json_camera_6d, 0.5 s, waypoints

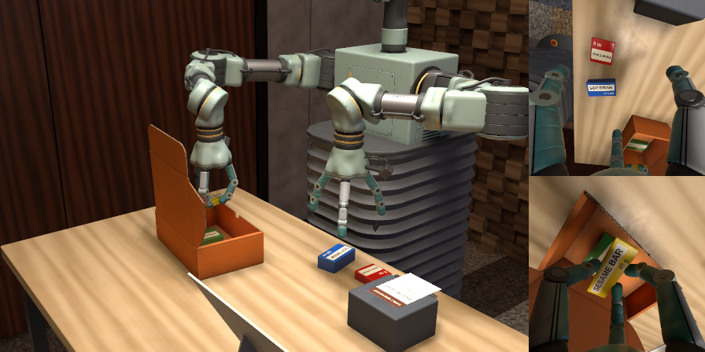R -120 55 1442, 2 94 35, 67 25 -70, 35, tips 0 -34 147, 17 11 145, -19 11 145. L 168 80 1268, 1 94 34, -20 33 -92, 142, tips 0 82 146, 71 -41 147, -71 -41 147. Base. Camera 657, -1 -94 -34
{"right": {"position": [-0.120, 0.055, 1.442], "rotation": [0.739, -0.253, 0.625, 0.673, 0.248, -0.696], "gripper": 0.035, "thumb": [0.000, -0.034, 0.147], "index": [0.017, 0.011, 0.145], "middle": [-0.019, 0.011, 0.145]}, "left": {"position": [0.168, 0.080, 1.268], "rotation": [0.979, 0.062, -0.193, -0.202, 0.332, -0.922], "gripper": 0.142, "thumb": [0.000, 0.082, 0.146], "index": [0.071, -0.041, 0.147], "middle": [-0.071, -0.041, 0.147]}, "base": [0.000, 0.000, 0.000]}

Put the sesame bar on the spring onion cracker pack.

{"right": {"position": [-0.155, 0.059, 1.437], "rotation": [0.863, -0.181, 0.472, 0.505, 0.308, -0.806], "gripper": 0.019, "thumb": [0.000, -0.022, 0.144], "index": [0.018, 0.004, 0.144], "middle": [-0.021, 0.005, 0.144]}, "left": {"position": [0.168, 0.080, 1.268], "rotation": [0.979, 0.061, -0.193, -0.202, 0.331, -0.922], "gripper": 0.142, "thumb": [0.000, 0.082, 0.146], "index": [0.071, -0.041, 0.147], "middle": [-0.071, -0.041, 0.146]}, "base": [0.000, 0.000, 0.000]}
